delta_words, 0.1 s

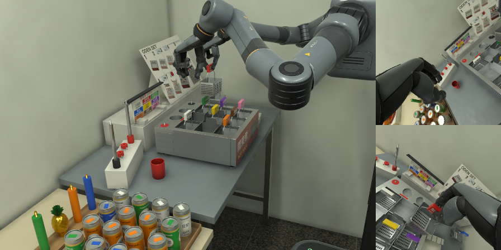R 76 403 1531, 0 100 1, -91 -1 42, 8, tips 17 34 123, 25 59 124, 6 58 125, -13 42 57. L -6 321 1142, 0 100 0, 85 0 -52, 28, tips 17 -25 124, 25 -69 124, 6 -69 125, -13 -40 66. Base. Camera 741, -2 40 91, 100 5 0

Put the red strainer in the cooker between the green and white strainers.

R left 41 down 11 near 40 ccw 1 close 8t502515495i499493497m500492496r500499500 L right 0 tipaway 0 close 1t500499500i500501500m500500500r500499499 B500500500
